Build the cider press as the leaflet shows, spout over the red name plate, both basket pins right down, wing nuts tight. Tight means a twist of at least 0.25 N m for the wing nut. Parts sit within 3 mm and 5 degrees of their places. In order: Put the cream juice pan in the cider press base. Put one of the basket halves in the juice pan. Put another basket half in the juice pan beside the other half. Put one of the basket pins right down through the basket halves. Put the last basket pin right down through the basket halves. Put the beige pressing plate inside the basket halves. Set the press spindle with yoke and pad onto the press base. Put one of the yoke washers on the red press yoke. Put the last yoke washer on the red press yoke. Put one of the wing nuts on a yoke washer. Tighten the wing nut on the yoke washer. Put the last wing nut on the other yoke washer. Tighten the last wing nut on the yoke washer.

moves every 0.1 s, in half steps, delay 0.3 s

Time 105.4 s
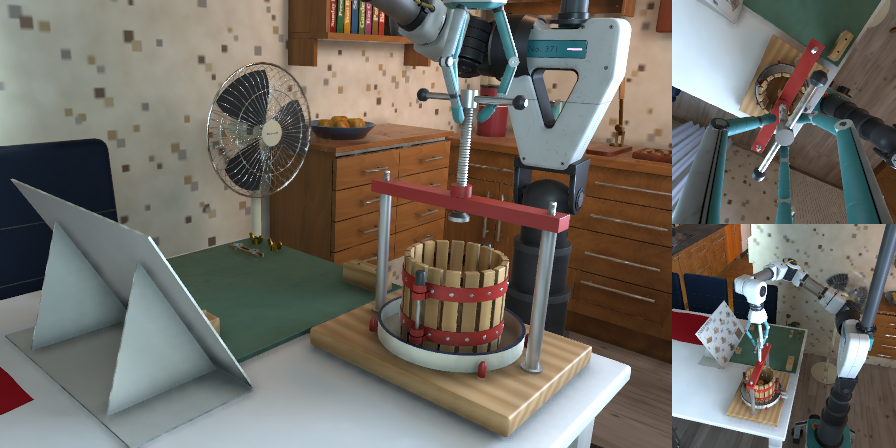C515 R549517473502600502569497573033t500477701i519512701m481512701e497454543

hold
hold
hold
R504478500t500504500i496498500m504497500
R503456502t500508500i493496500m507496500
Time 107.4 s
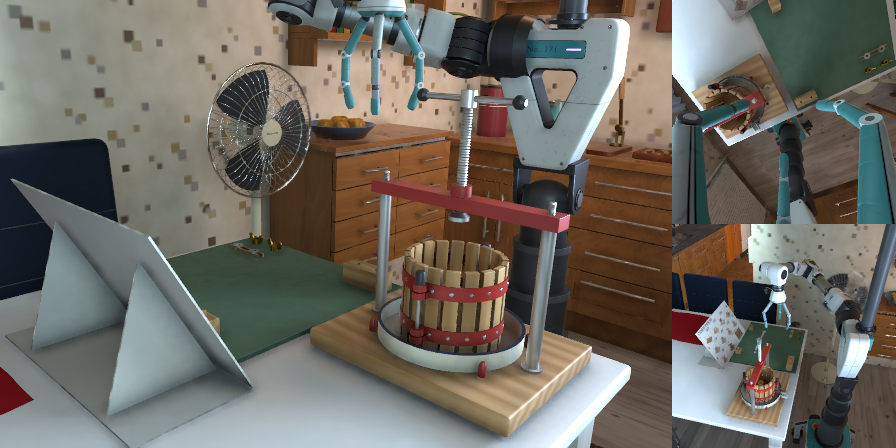C515 R518520517502600501511499599114t500436700i554532700m446531700e479468590

R415610594500448500500t500512499i482490499m519489499
R415610594502448501500t500502500i499499500m501499500
R416610592499448502500t500507500i497498500m502498500
R414610591499448502500t500505500i498499500m501499500
R413610593499448502500t500508498i491495491m509495491
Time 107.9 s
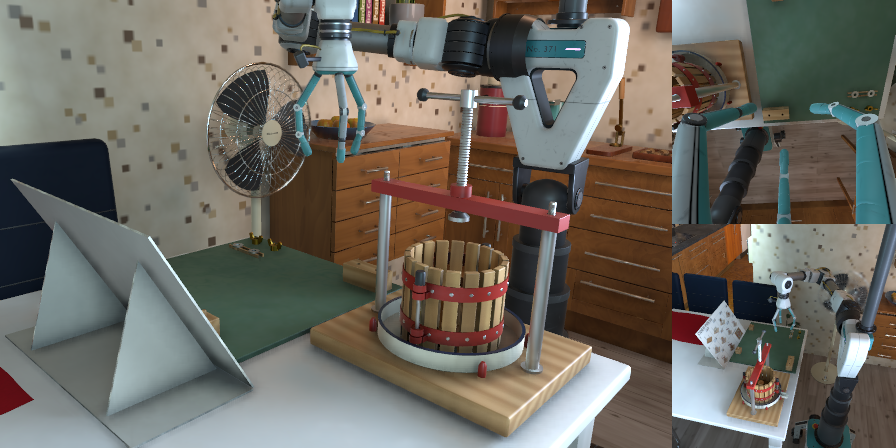C515 R499545537502600501473500596082t500450700i540523700m460523700e481484620

R415608594499448502500t500511483i490494483m510494484
R415608594499448502500t500513496i487493499m513493499
R415608594499448502500t500523491i476486495m525486497
R413610593498448503500t500501491i499499488m502499488
R413610593498448503500t500500476i500500475m500500474
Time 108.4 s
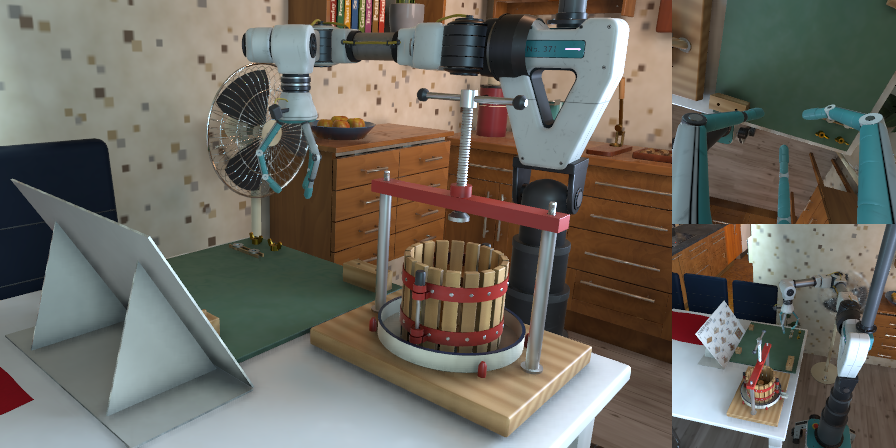C515 R480569557502600501439500579061t500462690i531518688m468518688e491492643

R417610591498450503500t500497481i507504481m492504479
R428610579499456502500t500503495i503502500m497502500
R444610563501464503500t500508496i492495495m508495496
R466594540501478503500t500503499i499500498m501499498
R484574521501488503500t500507492i494497502m506496501
